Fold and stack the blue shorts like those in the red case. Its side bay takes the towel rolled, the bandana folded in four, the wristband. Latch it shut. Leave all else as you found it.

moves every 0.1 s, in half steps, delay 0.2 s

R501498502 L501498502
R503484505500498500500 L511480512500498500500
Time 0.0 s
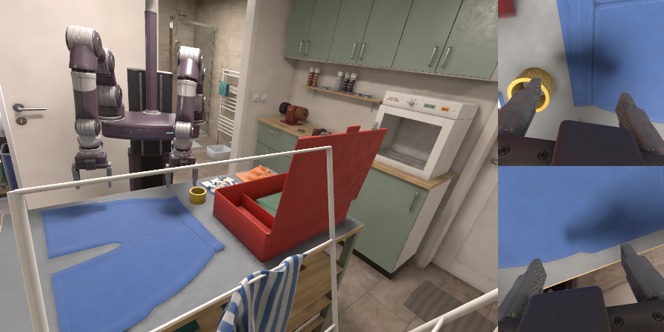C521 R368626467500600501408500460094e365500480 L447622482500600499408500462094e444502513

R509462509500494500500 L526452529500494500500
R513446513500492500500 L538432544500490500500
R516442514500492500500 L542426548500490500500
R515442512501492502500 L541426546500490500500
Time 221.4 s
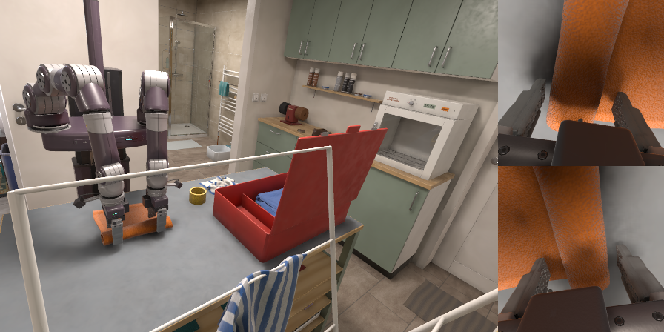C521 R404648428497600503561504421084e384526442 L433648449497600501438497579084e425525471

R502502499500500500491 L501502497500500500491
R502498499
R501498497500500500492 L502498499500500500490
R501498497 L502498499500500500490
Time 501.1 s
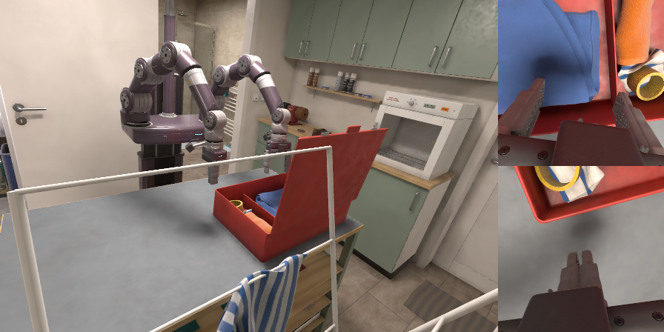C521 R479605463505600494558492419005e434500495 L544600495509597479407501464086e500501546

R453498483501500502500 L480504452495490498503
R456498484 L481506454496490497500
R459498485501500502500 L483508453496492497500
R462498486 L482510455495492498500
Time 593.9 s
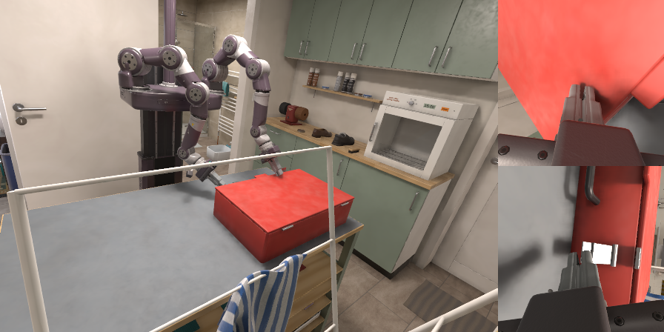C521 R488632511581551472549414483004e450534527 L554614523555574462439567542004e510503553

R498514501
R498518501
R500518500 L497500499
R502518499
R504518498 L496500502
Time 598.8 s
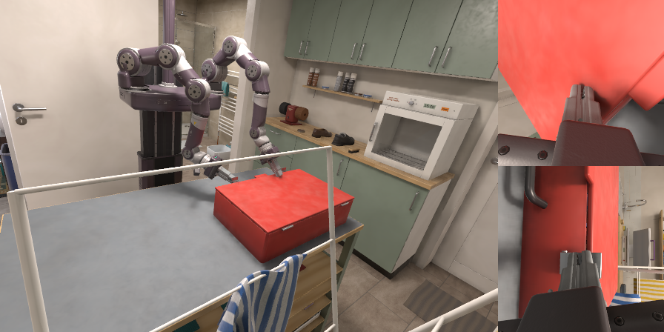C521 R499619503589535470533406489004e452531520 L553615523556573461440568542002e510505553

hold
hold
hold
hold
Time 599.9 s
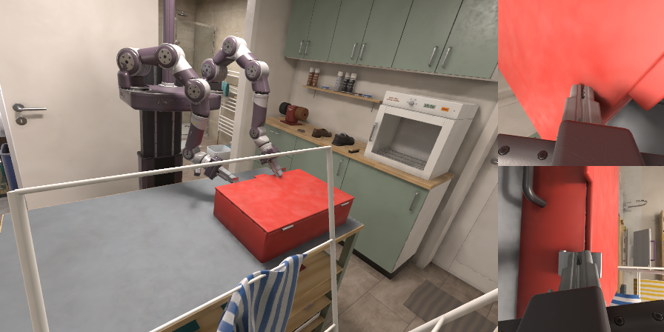C521 R500619503589535470533406489003e452531519 L553615523556573461440568542002e510506553

R511500490
hold
R512498489
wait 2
R510498493501502497500 L498512501
R507498496 L498508501
R504500498 L498504501504500503500
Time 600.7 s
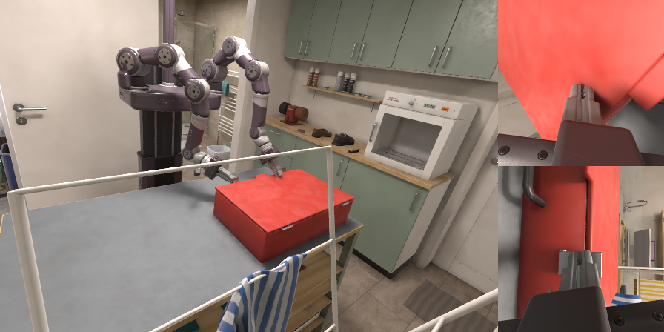C521 R500619502589535470533406489003e452531519 L553615523556573461440568541002e510506553

R501498502 L498498501
R496498504 L496490502
R493498508 L496480502500500500506
R488498513 L497468508499502498500
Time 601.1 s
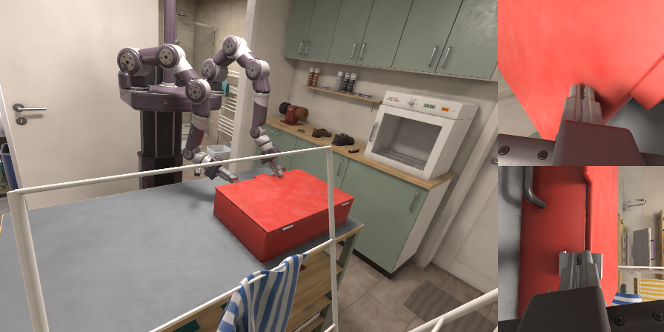C521 R500619503589534470532406489004e452531520 L554615523555574462439567543004e510504553

R486498516 L495462516497504495505
R485498514 L495464521495504494500
R487498513 L494470523496506496505
R488500513 L494476523496506496500
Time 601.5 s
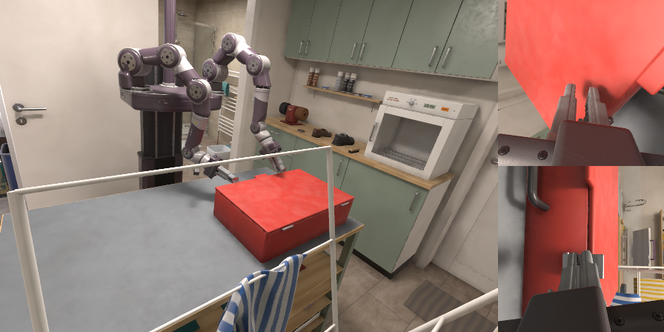C521 R498619505589534469532406489004e452531522 L553609526556573460441569543015e510499555

R489500510 L495480525496508493505
R488500508 L494482528496508493500
R491498509 L492486529495508494505
R493498508 L491490531495508494500
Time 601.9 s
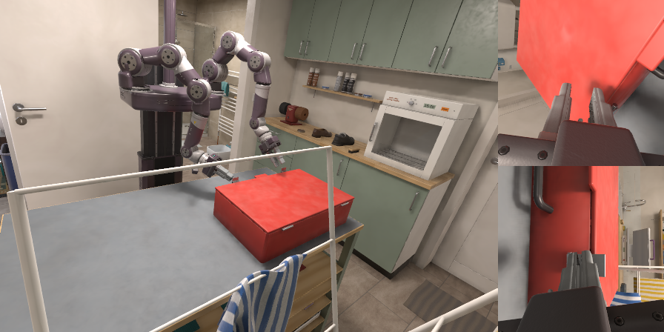C521 R496619508589534469532406489004e451531525 L553604531557569455446572543025e510496561

R494498505 L492492533495506494500
L493494521496504496500
hold
hold
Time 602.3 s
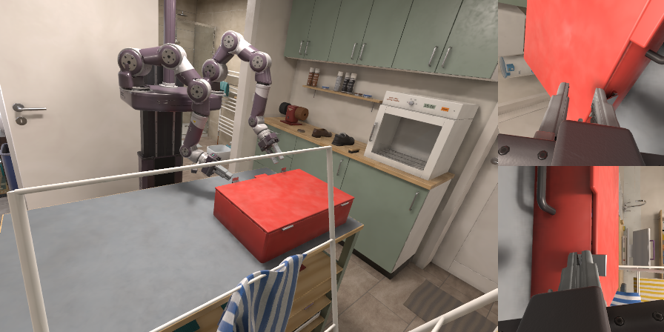C521 R495619509589534469532406489004e451531527 L551602538557565450451576543030e512495568

hold
hold
R489494496503500501506 L499496507500500500503
R482488491504502504511 L499494516500498500507
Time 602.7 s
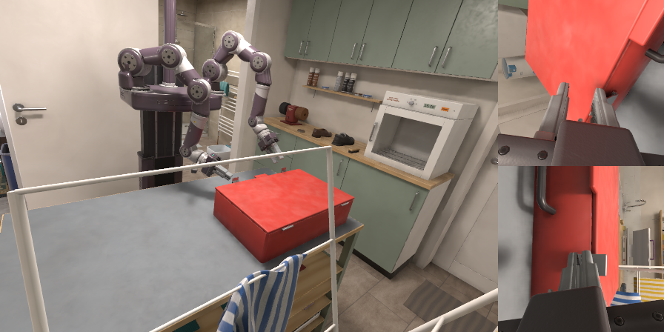C521 R495619509589534469532406489004e451531527 L551602538557564449452576543030e513496569

R479486488507502505500 L498492519
R476486488507502505507 L496492520503498501505
R475484486507502505500 L496492520503496501500
R474482484510504506508e506472477 L498492519501496502506
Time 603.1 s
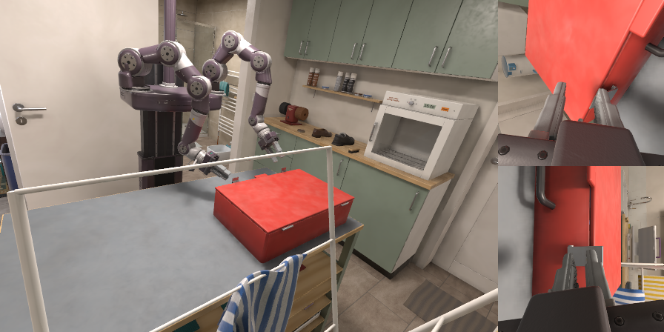C521 R492617507587538470535408484022e451528524 L552601541557565450451576543042e513495571

R471480483510504506500 L499490521501496502500
R472480485510504506508 L498490523501496502505
R470480484510504506500 L496490524
R470478484511504508508 L497488521500496500507
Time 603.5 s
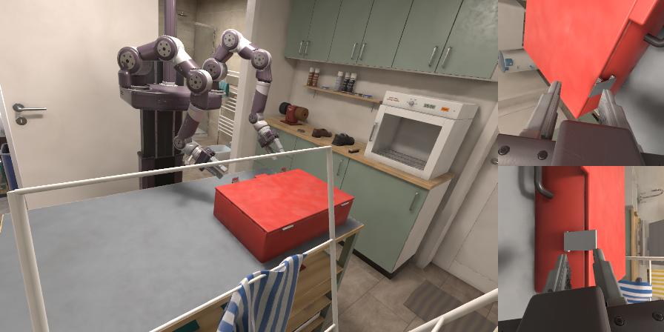C521 R487613504585544471539411477038e452521519 L552599545558566452449575542053e513493574

R470478484511506508500 L498486523503496501500
R470478481511508508507 L497486521503496501505
R470476481513510507500 L499486521501494502500
R470476481513512507507 L499488521502494504505
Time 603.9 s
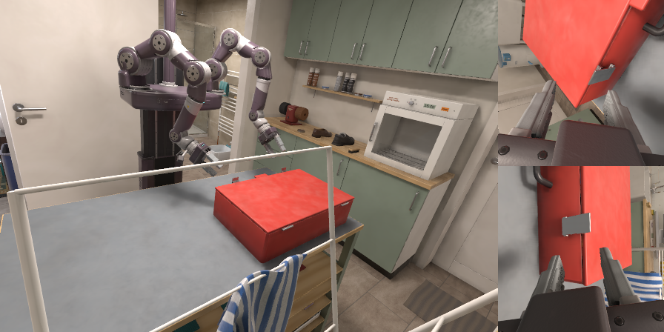C521 R480609501581552471543415469053e451514514 L552597550558567454447574542065e513490577

R469476482511512508500 L497488521502494504500
R470476484511512508507 L497486521502492504505
R470476484513512507500 L497484521504492503500
R471476483513512507507 L498484519504494503505
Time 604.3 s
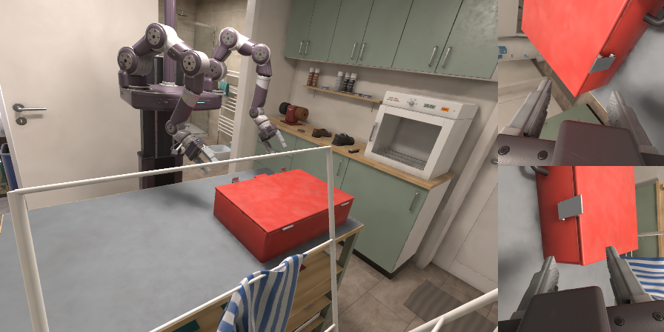C521 R474604497575559470545421458067e449505509 L552595555559569458444573540075e512487580

R471476483511510508500 L497486517502494504500
R474478484511510508506 L498486519502494504504
R475480486511512508500 L497484517502494504500
R476480488510510506505 L498484514503494501504
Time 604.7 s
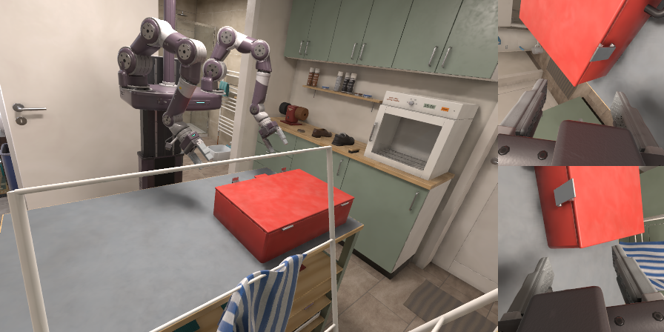C521 R469599493569566469545428447080e446496504 L553592559559571462440570538084e511483582

R477478489510510506500 L498486514503494501500
R479480488510510506505 L497486513502494504503
R479482488510508506500 L497486513502494504500
R479484490507508505504 L496488511501494502503
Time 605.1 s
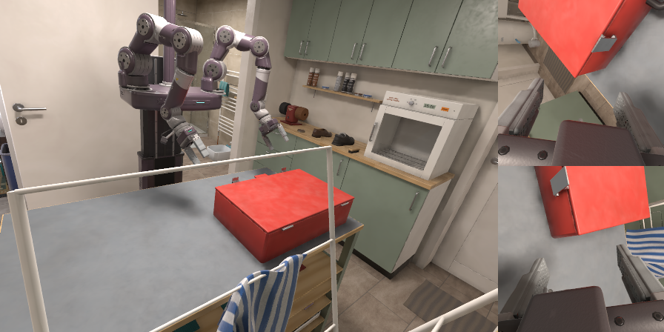C521 R464595491563572470544435438090e443488501 L553589562559573466437569537091e510479583

R483484493507508505500 L497488508501496502500
R484486495506506504500 L497488508501496502500
R489492496504504503500
R495496498
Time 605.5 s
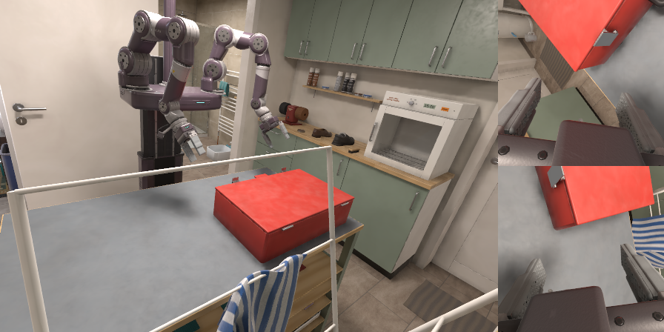C521 R460592489558576471543441432094e439481499 L553587564559574468434567535094e508476583

R497498499500500500500
hold
hold
hold
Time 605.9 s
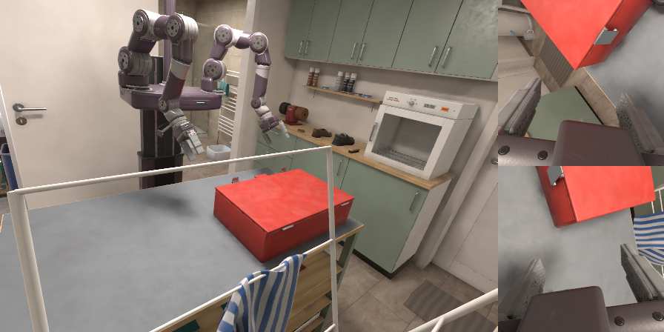C521 R460591489557577471543442431094e438479499 L553587564559574469434567535094e508475583

hold
hold
hold
L498498501
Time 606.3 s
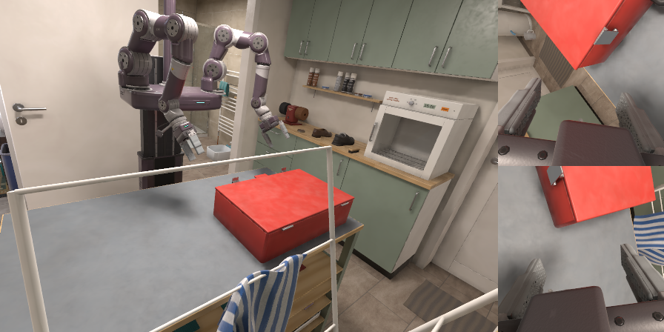C521 R460591489557577471543442431094e438479498 L553587564559574469434567535094e508475583

hold
hold
hold
hold
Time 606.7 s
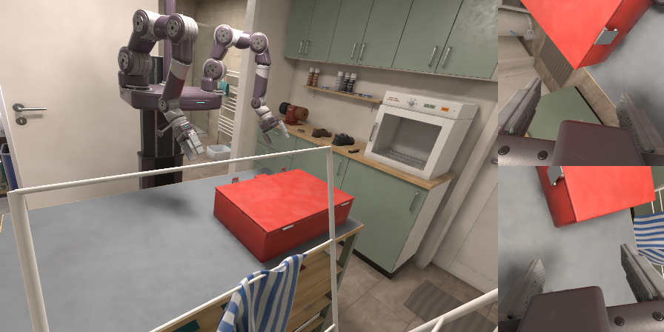C521 R460591489557577471543442431094e438479498 L553587564559574469434567535094e508475583

done
